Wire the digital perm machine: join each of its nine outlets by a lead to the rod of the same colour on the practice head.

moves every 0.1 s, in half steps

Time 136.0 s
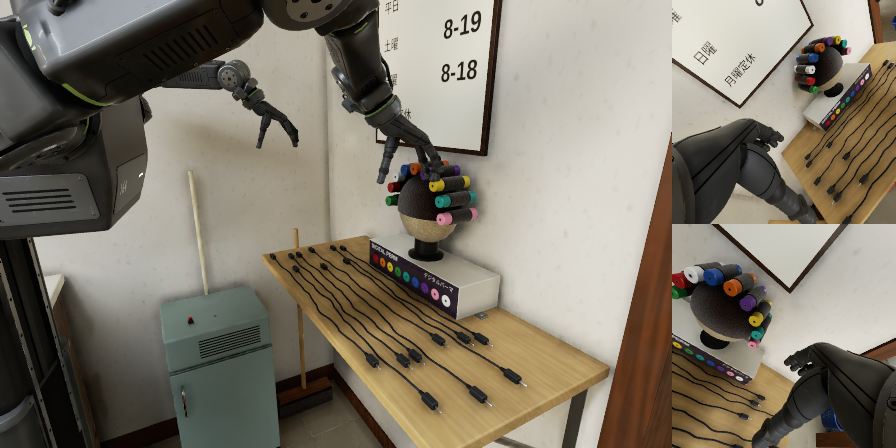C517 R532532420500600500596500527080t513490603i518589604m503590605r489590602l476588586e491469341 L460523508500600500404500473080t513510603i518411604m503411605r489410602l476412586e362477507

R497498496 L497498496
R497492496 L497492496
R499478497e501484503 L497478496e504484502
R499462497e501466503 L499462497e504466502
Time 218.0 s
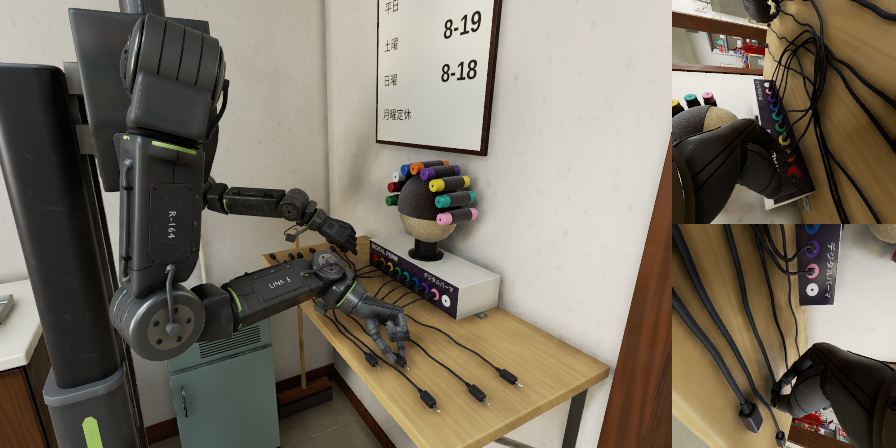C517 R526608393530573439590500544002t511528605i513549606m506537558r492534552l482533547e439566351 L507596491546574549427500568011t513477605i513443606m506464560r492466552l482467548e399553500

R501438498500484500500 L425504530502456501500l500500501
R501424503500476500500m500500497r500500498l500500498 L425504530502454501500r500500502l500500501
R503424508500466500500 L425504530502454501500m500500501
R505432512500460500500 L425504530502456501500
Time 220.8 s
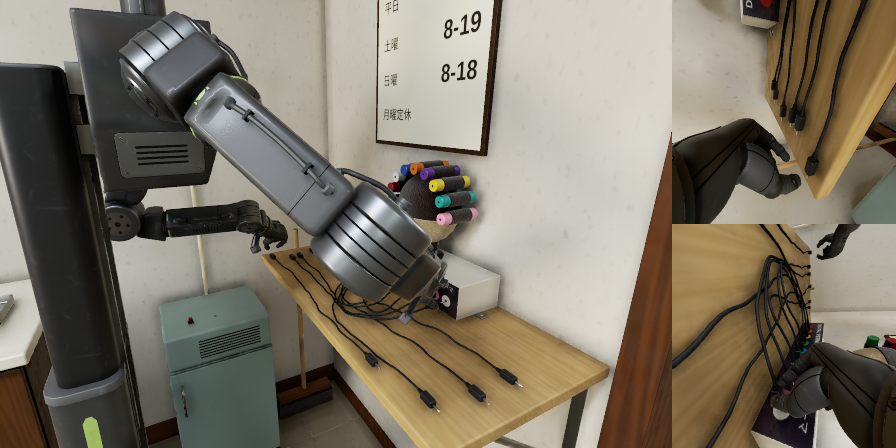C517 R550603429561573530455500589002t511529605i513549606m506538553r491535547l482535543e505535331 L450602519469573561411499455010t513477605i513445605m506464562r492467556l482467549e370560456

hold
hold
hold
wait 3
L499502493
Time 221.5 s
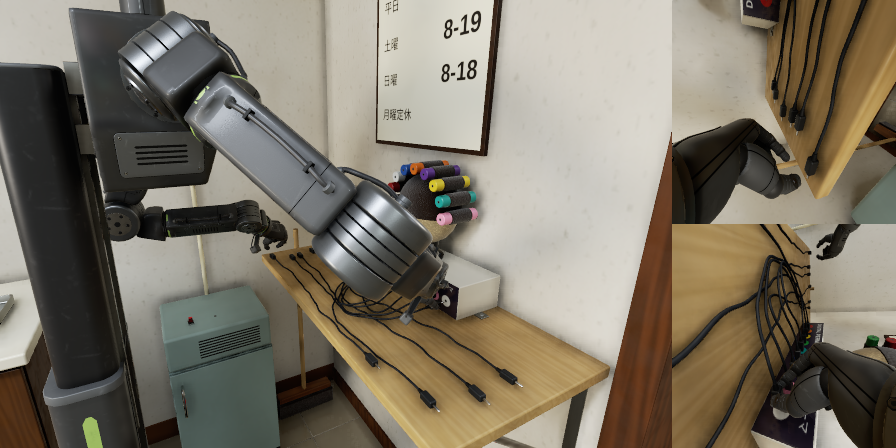C517 R550603429561573530455500589002t511529605i513549606m506538553r491535547l482535543e506535332 L450602519469573561411500455010t513477605i513445605m506464562r492467556l482467549e370560456

hold
hold
hold
R503502499 L498512495
R504502502 L496522496500498500500
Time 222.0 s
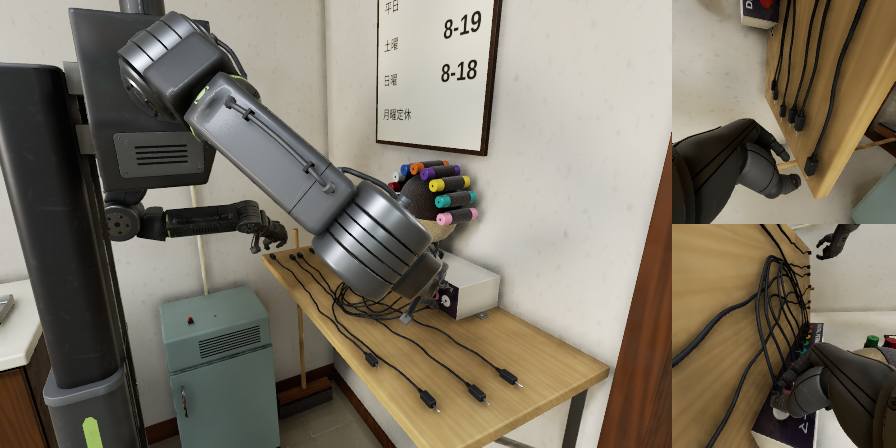C517 R550603429561573530455500589002t511529605i513549606m506538553r491535547l482535543e506535332 L450602519469573561411499455010t513477605i513445605m506464562r492467556l482467549e370560456

R507502504 L496532496
R508502502 L498532495
R509502500 L498532495
R509502500 L500526496e520508532
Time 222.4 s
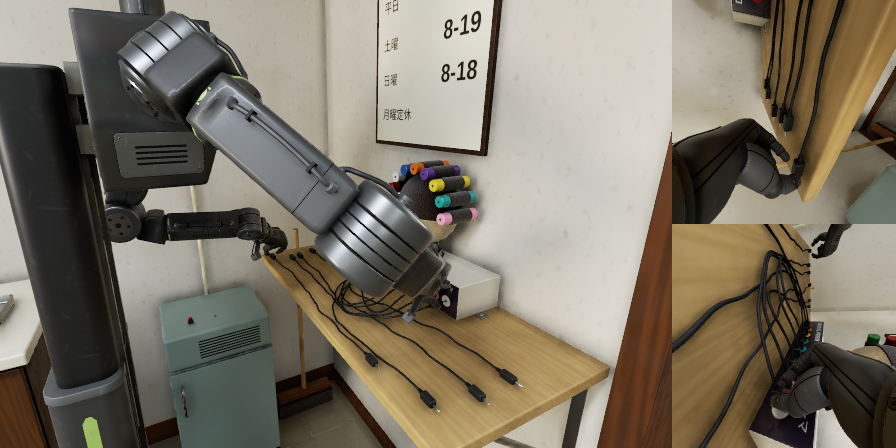C517 R551603430561573531455500589002t511529605i513549606m506538553r491535547l482535543e507535333 L450607519468573560411499454010t513477605i513445605m506464562r492467556l482467549e371560455

R509502500 L498516495e519506534
R511502501 Le517506533
L500504496
hold
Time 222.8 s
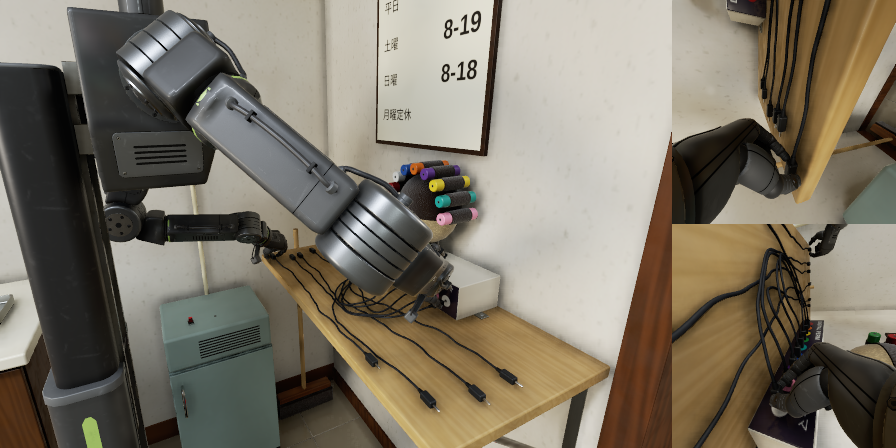C517 R552603430561573531455500589002t512529605i513549606m506538553r491535547l482535543e507535334 L450609519468573560411500454010t513477605i513445605m506464562r492467556l482467549e371560456

hold
hold
hold
R506500496t502522492i505477490m500500501r500501500l500500501
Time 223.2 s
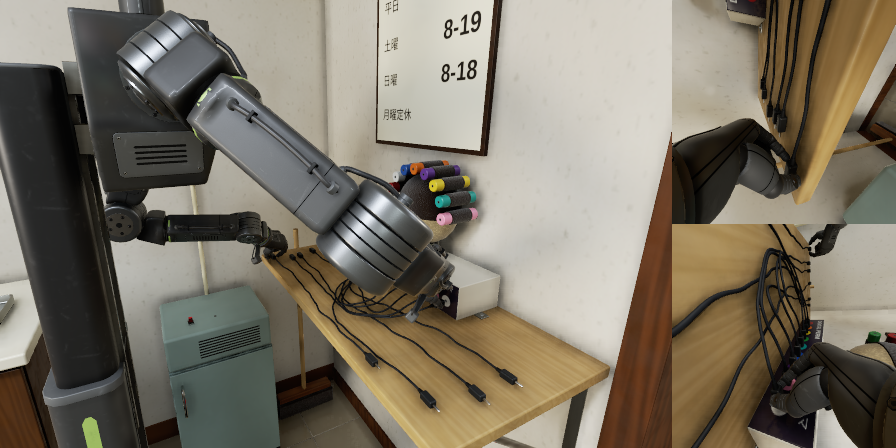C517 R553604431561573531455500589002t512529605i513549606m506538553r491535547l482535543e507535334 L450609519468573560411500454010t513477605i513445605m506464562r492467556l482467549e371560456

R510500498t504532484i507468481
R513500500t504534482i508465479
R515502501t504534482m500500499
R517502502l500500499
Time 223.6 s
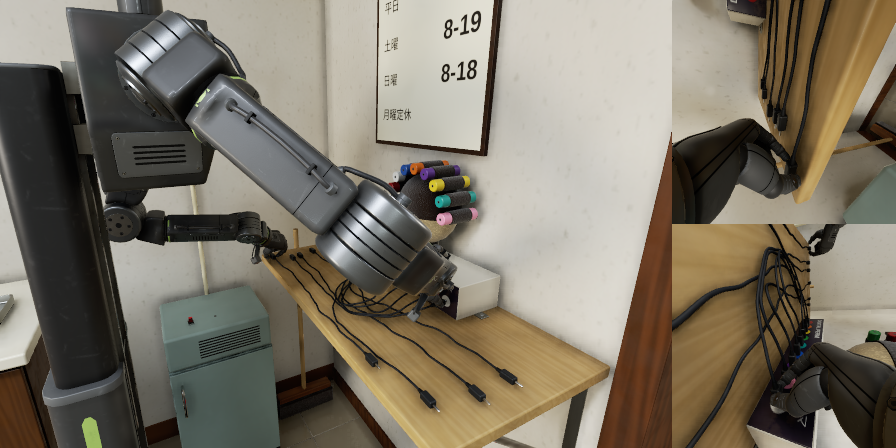C517 R553603431560574531455500589001t512530605i513548606m506538553r492536547l481535543e507535335 L450609519468573560411500454010t513477605i513445605m506464562r492467556l482467549e371560456

R521502502
R523502503 L502502496500500500500
R521504502
R518502500
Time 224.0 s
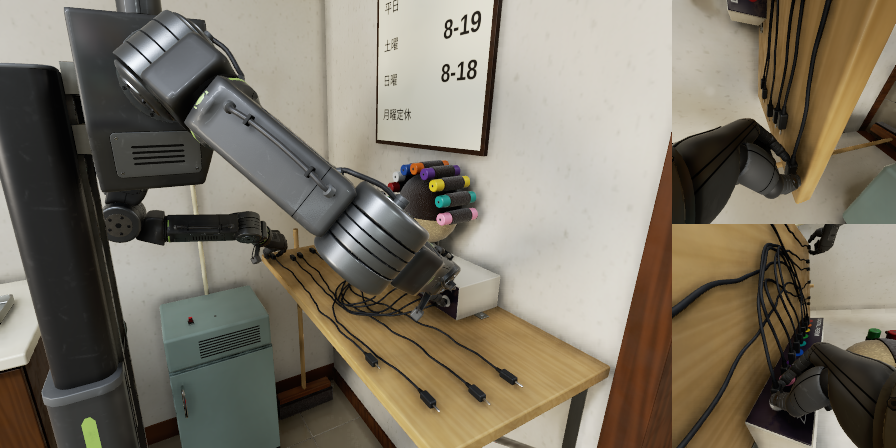C517 R555603431560574531455500589001t513530605i514549606m506538553r492536547l481535543e507536336 L450609519468573560411500454010t513477605i513445605m506464562r492467556l482467549e372560456

hold
R518504500 L502504496
hold
hold
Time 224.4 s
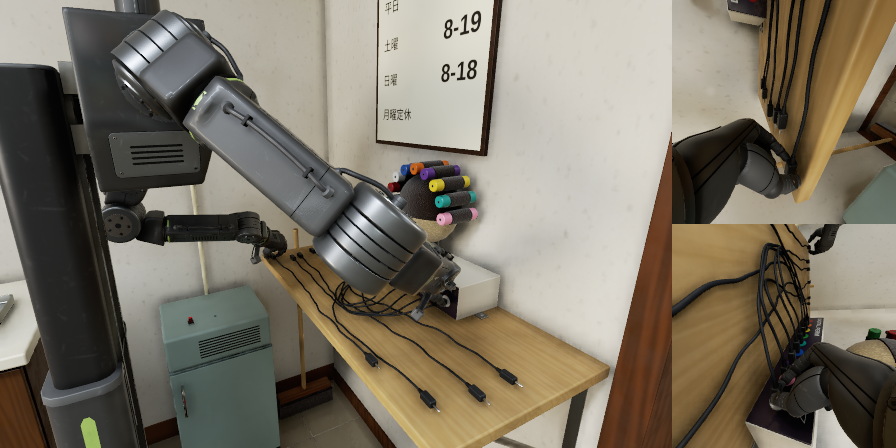C517 R555603431560574531455500589001t513530604i514549606m506538553r492536547l481535542e507536337 L450609519468573560411500454010t513477605i513445605m506464562r492467556l482467549e372560456

R510504498t503526488i505472486 L502504496t500496500i500503500
R503504495t501509497i502490497e515496532 L502506496t500494500i500505500
R501504494t500499500i500501500 Li500505500
R496502494t500499500 Lt499494500i500506500
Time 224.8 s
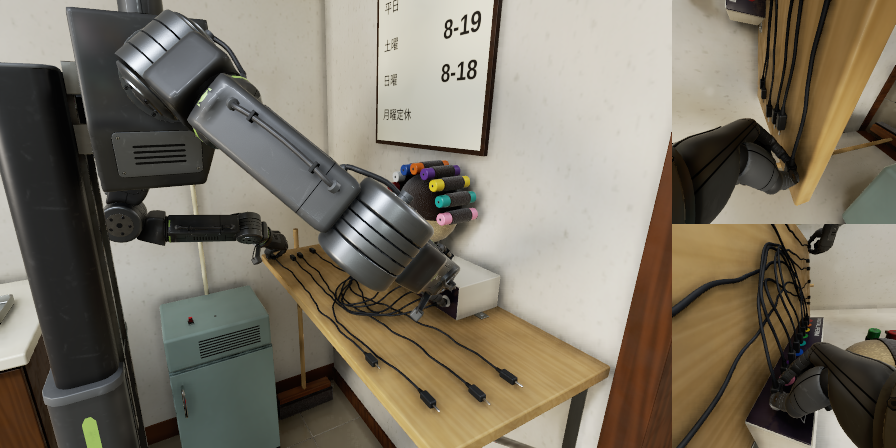C517 R555603431561573531455500589003t513529605i514551607m506538553r492536547l481535542e508535336 L450610519468573560411500454004t513473605i513449606m506464562r492467556l482467549e372560456

R481486488500506500500t500498500i499501500e501506512 Lt500499500i501506500
R465468480500514500500t500498500i499501500e479522492 Lt501495498i501504498
R464460469500524500500t500495500i499505499m500500501r500499501l500500501e454544484 Lt501490497i501507497m500500498r500500498l501500499
R477464457501536498500t500495500i499505499m500500502r500500503e439558488 Lt502486495i502510495m500500497l501500498
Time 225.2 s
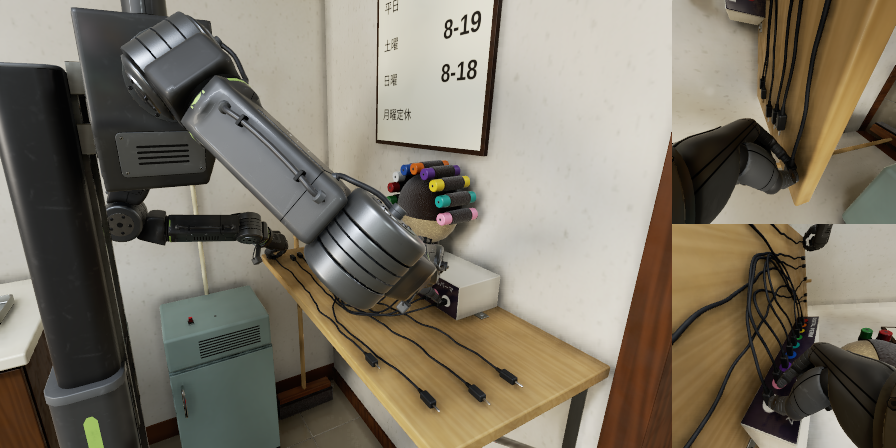C517 R550598428563574525463500593008t513525605i513553606m506538553r492536548l481535543e504536330 L450610519468573560411500454002t513471605i513450605m506463561r492466555l482467549e371560456

R498478450501542498500t500497500m500499506r500498505l500499503e437562500 Lt501488496i502511496r500500497
R513492446501546498500i500501500m500497505r500499503l501498505 L500498496t501492498i501508498m500500497l500500498
R520500445501546498500m499499506r500498504 L502482496500504500500t500495499i500505499m500500497r500500498l500500498
R522504446500546500500t500501500m499500504l501500502 L503460495500508500500r500500498
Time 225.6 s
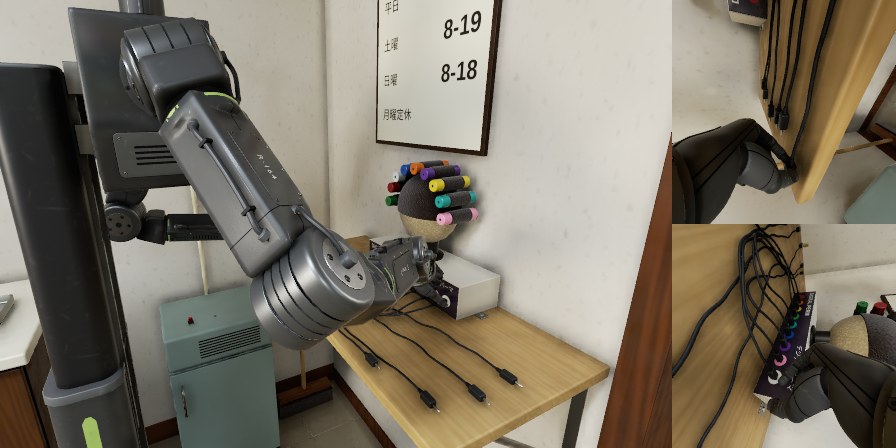C517 R552596419567573507489500599010t513523605i513556606m505536560r492534553l482533548e491545325 L450608519469573560411500455002t513471605i513450606m506463558r492467552l482467546e371560456

R519504447500544500500l500500501 L504438491500516500500m500500498
R519502447500544500500m500500502r500500502l500500501 L512424486500524500500t501494498i501506498r499499499l500499499
R519502447499544497500m500500501l500499502 L522422482502534501500
R521504448499546497500l500500501 L531430478502542501500t501493498i501507498
